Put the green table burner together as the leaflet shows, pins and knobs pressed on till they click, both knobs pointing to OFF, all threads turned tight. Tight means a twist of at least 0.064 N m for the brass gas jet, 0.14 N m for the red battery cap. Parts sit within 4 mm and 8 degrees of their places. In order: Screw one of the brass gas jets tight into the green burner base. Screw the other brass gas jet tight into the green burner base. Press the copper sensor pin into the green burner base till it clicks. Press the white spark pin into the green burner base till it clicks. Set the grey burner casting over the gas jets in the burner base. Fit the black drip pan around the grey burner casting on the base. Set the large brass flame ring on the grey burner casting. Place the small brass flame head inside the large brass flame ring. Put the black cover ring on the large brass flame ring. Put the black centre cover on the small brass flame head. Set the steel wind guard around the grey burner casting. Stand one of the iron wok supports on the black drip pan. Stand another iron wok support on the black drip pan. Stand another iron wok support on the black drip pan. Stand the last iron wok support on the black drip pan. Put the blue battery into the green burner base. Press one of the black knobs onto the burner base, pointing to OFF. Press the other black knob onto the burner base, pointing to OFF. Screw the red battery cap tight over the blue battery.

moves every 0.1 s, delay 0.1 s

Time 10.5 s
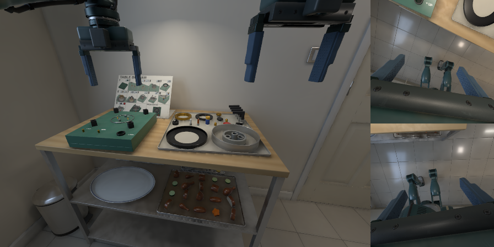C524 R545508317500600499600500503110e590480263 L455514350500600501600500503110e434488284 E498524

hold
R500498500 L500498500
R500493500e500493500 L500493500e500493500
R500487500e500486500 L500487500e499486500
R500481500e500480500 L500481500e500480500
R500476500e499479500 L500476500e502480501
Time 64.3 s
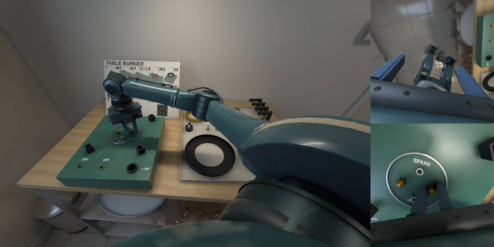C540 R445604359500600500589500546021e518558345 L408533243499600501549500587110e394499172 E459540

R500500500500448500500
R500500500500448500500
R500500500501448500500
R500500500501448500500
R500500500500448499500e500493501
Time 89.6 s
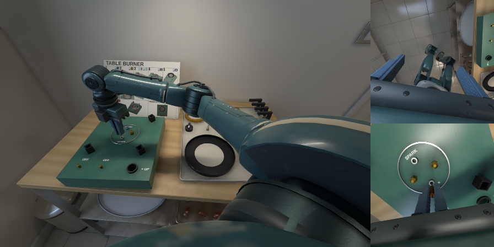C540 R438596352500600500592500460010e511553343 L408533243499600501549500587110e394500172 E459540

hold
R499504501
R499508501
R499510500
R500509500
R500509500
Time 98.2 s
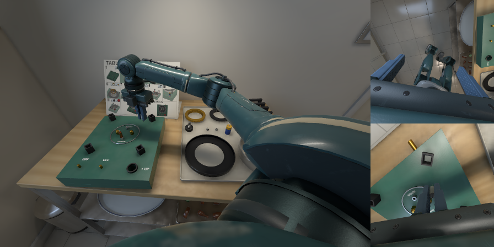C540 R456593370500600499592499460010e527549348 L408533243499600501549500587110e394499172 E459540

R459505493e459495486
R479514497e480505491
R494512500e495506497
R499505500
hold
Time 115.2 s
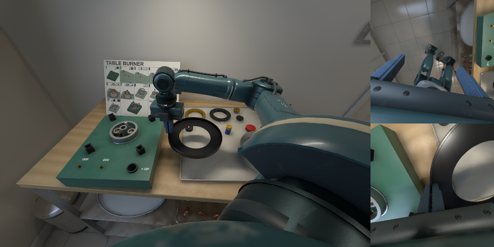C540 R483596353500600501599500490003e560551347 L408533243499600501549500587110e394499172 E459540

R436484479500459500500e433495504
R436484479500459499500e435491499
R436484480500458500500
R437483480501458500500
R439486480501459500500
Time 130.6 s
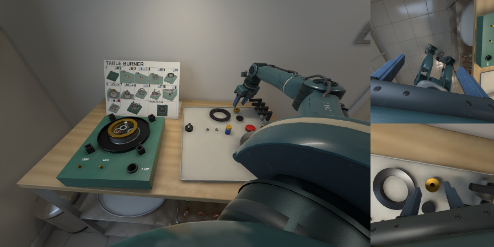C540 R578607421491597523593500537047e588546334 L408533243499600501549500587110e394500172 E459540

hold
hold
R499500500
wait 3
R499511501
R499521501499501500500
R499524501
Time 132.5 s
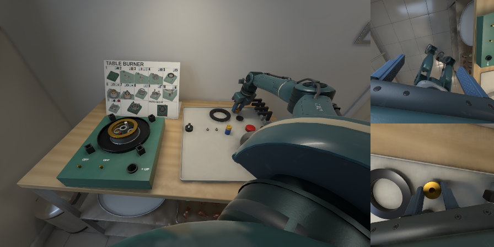C540 R577617421491597522593500536035e586548336 L408533243499600501549500587110e394500172 E459540

R500500500500500500492
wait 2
R500488500
R498475499
R487463494
R474460489
R458470482
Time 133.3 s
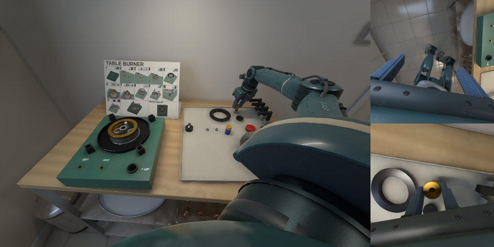C540 R575608420491597522593500536035e589545334 L408533243499600501549500587110e394500172 E459540

R445483476
R438491473
R437493472
R437493472
R438493472
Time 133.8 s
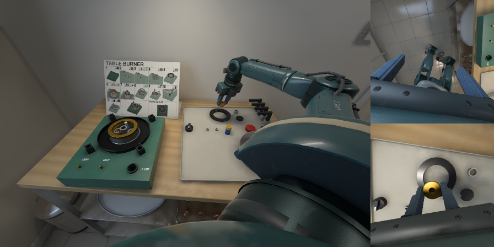C540 R547598408491597523593500536035e591543332 L408533243499600501549500587110e394500172 E459540

R438493472e483502514
R438492473e477503516
R438491473
R438493472
R438493473
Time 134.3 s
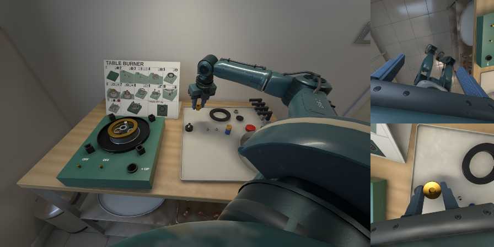C540 R514594394491597522593500536035e581545339 L408533243499600501549500587110e394499172 E459540

R438493473
R438492472
R438492472e449501514
R438492473e446499511
R438493473e444499507
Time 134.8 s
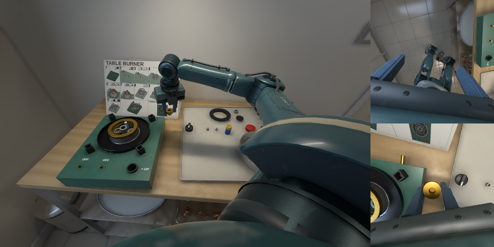C540 R481590379491597522593500536035e557548348 L408533243499600501549500587110e394499172 E459540

R438493472e440497503
R439493473
R441493474
R446496476
R463506483
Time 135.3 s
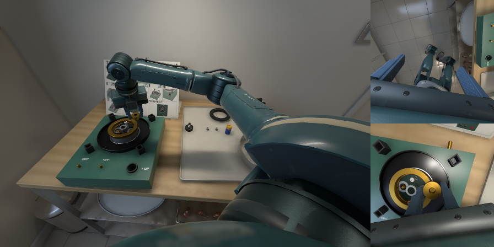C540 R448586365491597522593500536035e527546349 L408533243499600501549500587110e394499172 E459540

R481514492
R494512498
hold
hold
hold
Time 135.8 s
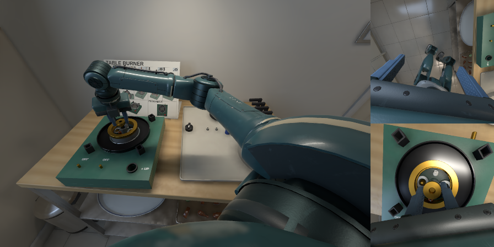C540 R437590360491597523593501536035e516548346 L408533243499600501549500587110e394499172 E459540

hold
R501504500500500499500
R501507500
R501509500
R500508501
R500509500
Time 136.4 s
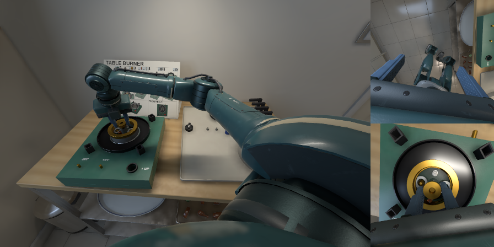C540 R438592360491597523593500536035e517549346 L408533243499600501549500587110e394499172 E459540

R500508500
hold
R500501500
hold
hold
R500500500500500500510
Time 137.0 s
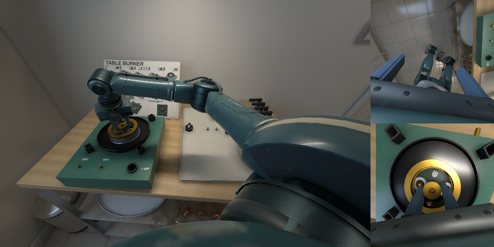C540 R438595360491597523593500536035e517551346 L408533243499600501549500587110e394499172 E459540

R500500500500500500509
hold
hold
R501494500
R502482500
R511474505499500500500
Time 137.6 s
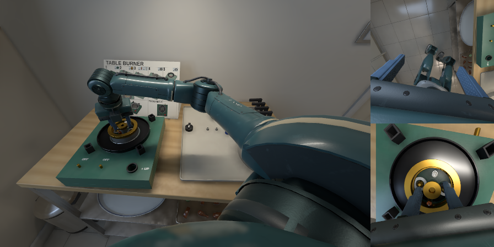C540 R438595360491597523593500536044e517550346 L408533243499600501549500587110e394499172 E459540

R527474513498500500500e523487508
R544484521497500499497e540492510
R555500526496500498500e549498509
R560512528496500498500
R561515528496500498500
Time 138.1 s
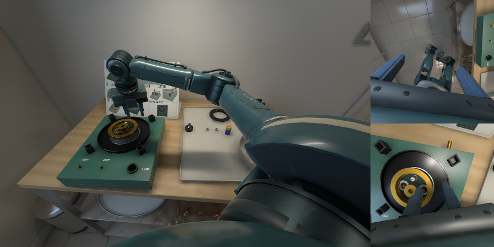C540 R451586366492598520593500536041e532547350 L408533243499600501549500587110e394500172 E459540

R561515528496500499497
R561515528496500499500
R561515529496500498500
R560515529496500498500
R560515529496500498500e535496490
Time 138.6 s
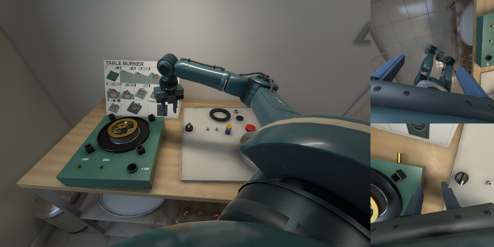C540 R484593381494599512593501536038e558549348 L408533243499600501549500587110e394499172 E459540

R561514529497500498500
R561514529497500498496
R561515528496500498500
R559515528496500499495
R557514527497500499500
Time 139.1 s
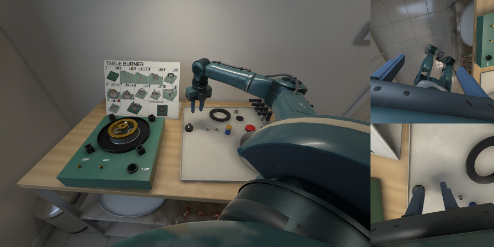C540 R520602398498600504593500537034e574548343 L408533243499600501549500587110e394500172 E459540

R547514522497500498500
R530516514
R514514507
hold
hold
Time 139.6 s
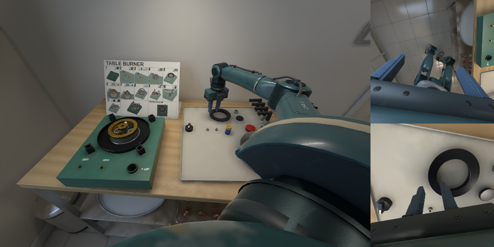C540 R540609408500600500593500536032e576550342 L408533243499600501549500587110e394500172 E459540

R499500500
hold
R499506500
R499516501
R499523501
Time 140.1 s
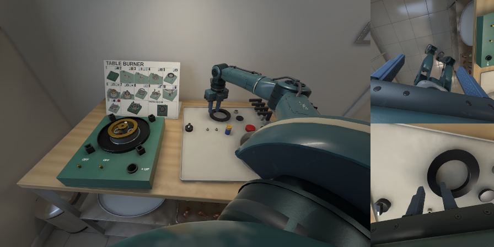C540 R541611408500600500593500537032e575550342 L408533243499600501549500587110e394500172 E459540

R499523501
R500517500
R500508500
hold
hold
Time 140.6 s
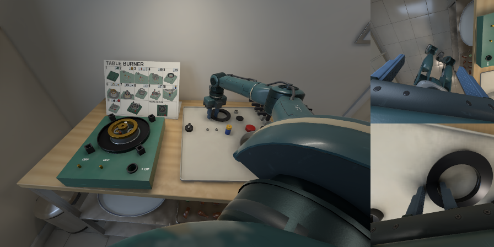C540 R540620408500600500593500537032e574553342 L408533243499600501549500587110e394500172 E459540

R500499500500500500468
hold
hold
hold
hold
hold
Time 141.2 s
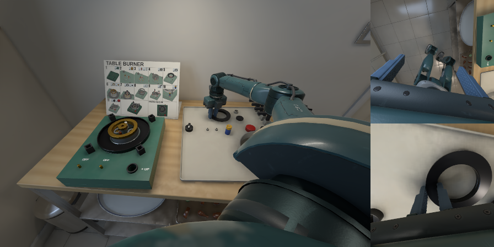C540 R540620408500600500593500537021e574553342 L408533243499600501549500587110e394500172 E459540

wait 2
R499490500
R497478499e504490499
R489466494e503486502
R476462488
R462469482
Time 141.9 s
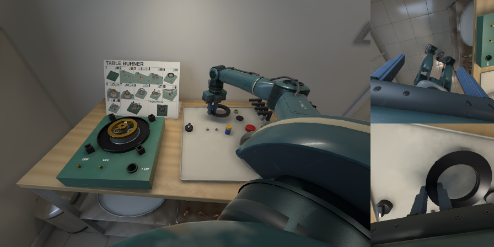C540 R537610407500600500593500536021e575549342 L408533243499600501549500587110e394499172 E459540

R450480477
R444487474
R443489474
R444489473
R443489473
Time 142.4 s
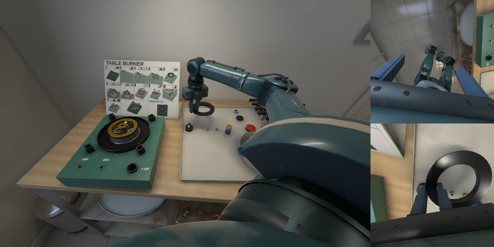C540 R510600394500600500593500536021e568549345 L408533243499600501549500587110e394499172 E459540

R443489474e466500509
R444489474e464497508
R444489473
R444489473
R443488474
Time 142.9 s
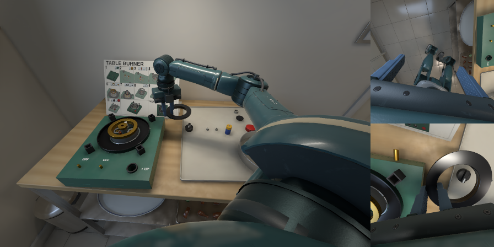C540 R480595380500600500593500536021e550549349 L408533243499600501549500587110e394499172 E459540

R443488474
R443489473
R444489473e450492492
R444489473e448489488
R444489474e447490483
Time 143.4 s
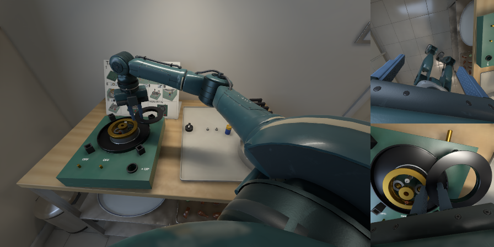C540 R449589366500600500593500536021e524547348 L408533243499600501549500587110e394500172 E459540

R447492475e448491479
R453497478e453493477
R469506486e470498483
R486514493e487505492
R497512499500500500500e497506498
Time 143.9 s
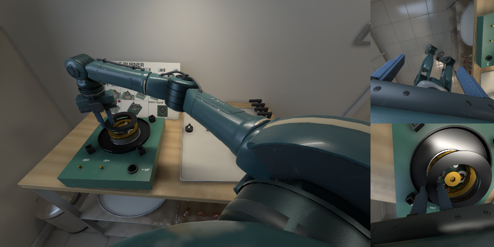C540 R427590355500600500593500536021e499544338 L408534243499600501549500587110e394500172 E459540

Re499500500
hold
hold
hold
hold
hold
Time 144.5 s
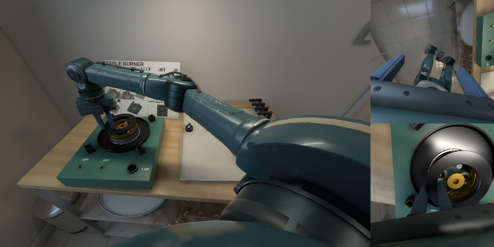C540 R426591355500600500593500537021e499545337 L408533243499600501549500587110e394500172 E459540

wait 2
R501505501500500499500
R501511501
R500512500
R500510500
R500505500
hold
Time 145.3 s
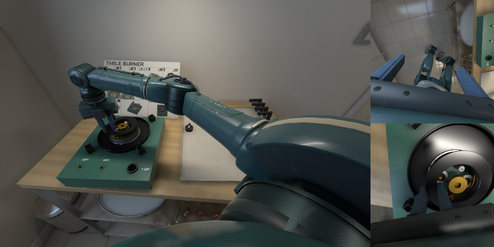C540 R426596355500600500593500537021e498547337 L408533243499600501549500587110e394500172 E459540

hold
R500500500500500500510
R500500500500500500508
hold
hold
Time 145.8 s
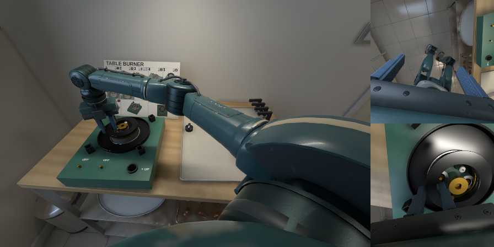C540 R426596356500600500593500536029e499547337 L408533243499600501549500587110e394500172 E459540

R500495500
R501485500
R509475502
R524471507
R540478513500500500503
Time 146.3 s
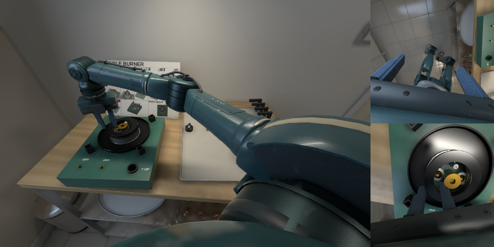C540 R429589356500600500593500537029e500545338 L408533243499600501549500587110e394500172 E459540

R553493518
R559506519500500499505e556506521
R561510519
R560509519
R560509520
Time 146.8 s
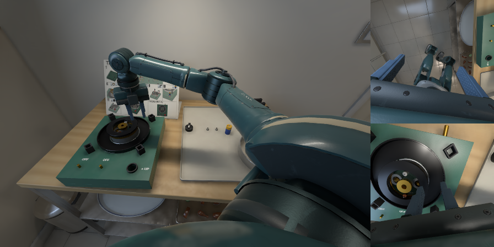C540 R458587365501600501593499537034e526546349 L408533243499600501549500587110e394500172 E459540

R560510520499500500504
R560509519
R561509519500500500500
R560509519
R560510520500500500504e548496487
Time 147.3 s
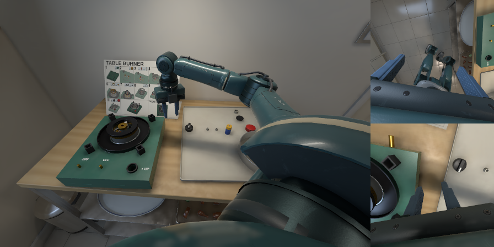C540 R490592376500600500593500537038e556549349 L408533243499600501549500587110e394500172 E459540

R560510520e543493486
R561509520
R560509519
R560509519500500499503
R560509519
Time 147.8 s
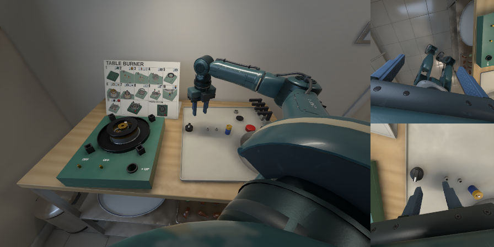C540 R519597385500600500593500537042e579546340 L408533243499600501549500587110e394500172 E459540

R560509520
R560509520
R560510519500500500504
R560510519
R558509519
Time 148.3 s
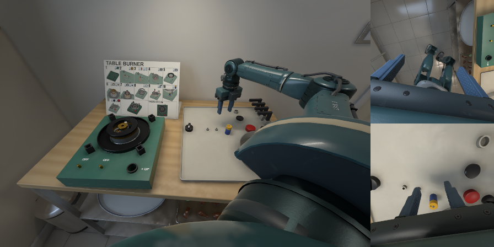C540 R554602396500600500593500537049e591543332 L408533243499600501549500587110e394500172 E459540

R556508518501500500500
R545510515
R528513509
R512512504500500500503
hold
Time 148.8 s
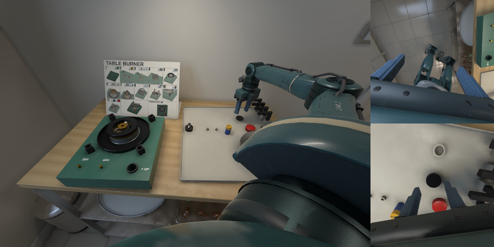C540 R577607403500600500593500537049e593543331 L408533243499600501549500587110e394500172 E459540

R500501501
hold
hold
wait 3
R500510499
R500520499
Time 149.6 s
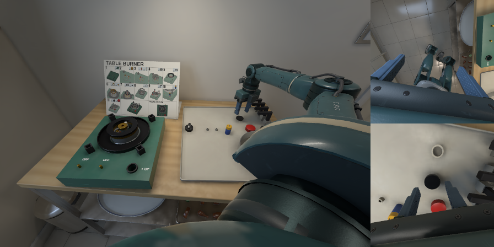C540 R577608404500600500593500537052e593543331 L408533243499600501549500587110e394500172 E459540

R500524499
R500520500
R500512499
R500504500
hold
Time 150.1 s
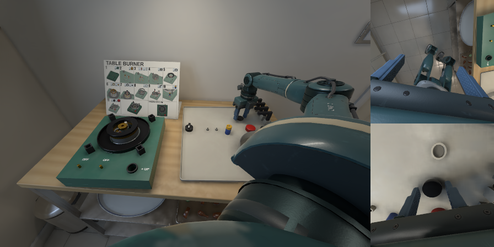C540 R577618403500600500593500537052e592545332 L408533243499600501549500587110e394500172 E459540

R500500500500500499492
hold
R499500500500500500492
R500500500500500500492
R500500500500500500492
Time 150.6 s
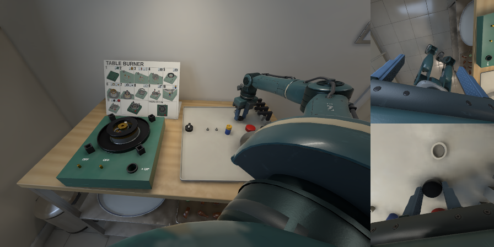C540 R578618403501600500593499537040e592545332 L408533243499600501549500587110e394500172 E459540

hold
R500500500500500500492
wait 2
R499489500
R497477499
R485467495
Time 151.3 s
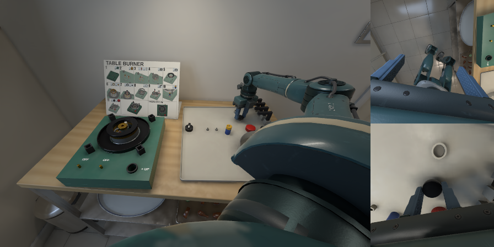C540 R577616403501600500593499537039e592545331 L408533243499600501549500587110e394500172 E459540

R470465491
R455472486
R444483482
R439490481
R438491481e487503512
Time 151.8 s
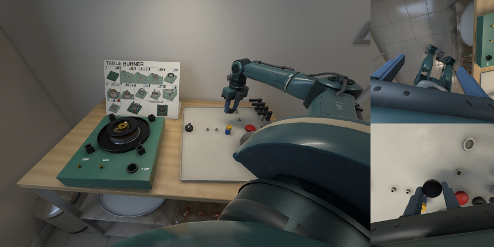C540 R556602397501600501593499537039e593543331 L408533243499600501549500587110e394500172 E459540

R438491480e483502514
R439490480
R439491480499500501500
R438491481
R438491481
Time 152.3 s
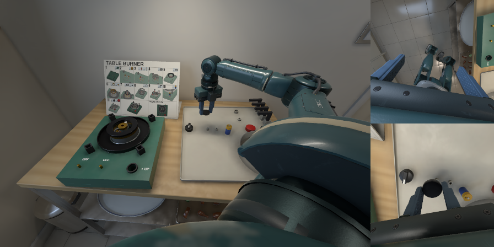C540 R523597386500600500593500537039e583545338 L408533243499600501549500587110e394499172 E459540

R438490481
R439490481
R439491481
R439491480e452501512
R438491480e450498509
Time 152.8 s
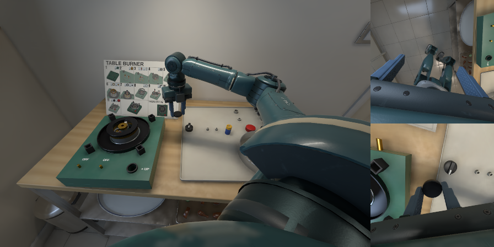C540 R490592376500600500593500537039e561548347 L408533243499600501549500587110e394499172 E459540

R438491481e446495506
R438491481
R439490481
R439491480
R442492481
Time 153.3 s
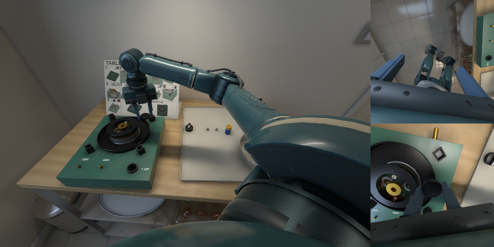C540 R457587366500600500593500536039e532547349 L408533243499600501549500587110e394499172 E459540

R447495483
R464504489
R482513495
R495512499
hold
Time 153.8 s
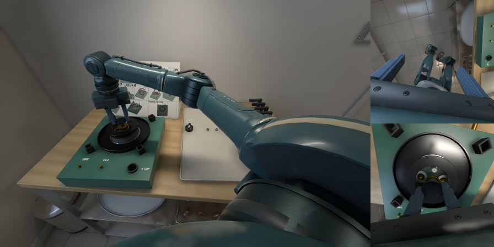C540 R438589360500600500593500536039e510545344 L408533243499600501549500587110e394500172 E459540

hold
hold
R501504500
R502508500
R502509500
R501507500
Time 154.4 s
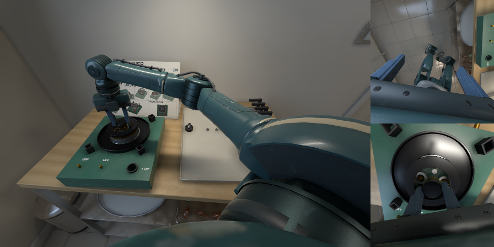C540 R438591360500600500593500537039e510547344 L408533243499600501549500587110e394500172 E459540

R500504500
R500502500
hold
hold
R500501500500500500510
R500501500500500500509
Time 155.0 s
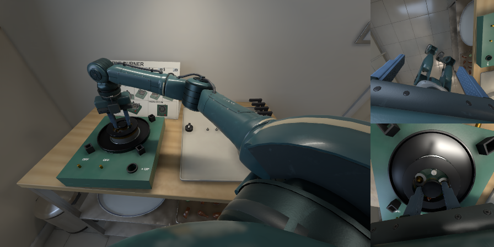C540 R438593360500600500593500537039e511548344 L408533243499600501549500587110e394500172 E459540

hold
hold
R500494500
R501483500
R511475500500502500500e510488505
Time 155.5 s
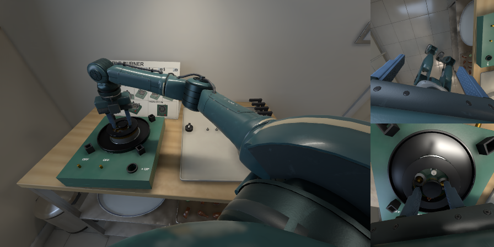C540 R438592360500600500593500537048e511548344 L408533243499600501549500587110e394500172 E459540

R528473499500506500497e527489511
R546481499500509500500e544495515
R558497498499510500495
R564509497499511500493
R566513497499512500500
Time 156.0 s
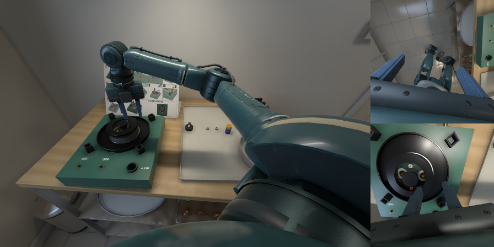C540 R455582359499600500597501526041e528544349 L408532243499600501549500587110e394499172 E459540

R566513498499513499497
R566513498499513499500
R566514497500512499496
R566514497500512500500e567494479
R565513497499512500497
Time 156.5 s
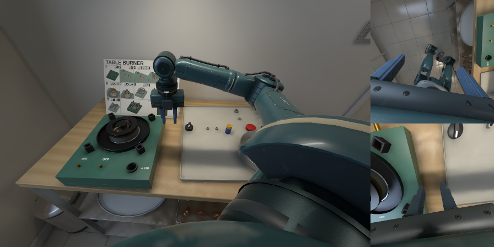C540 R490588358499600500600501504031e563548347 L408532243499600501549500587110e394499172 E459540

R565513497499512499500
R565513497499512499496
R565512498500512500500
R565512498500512500496
R565513498500512500500
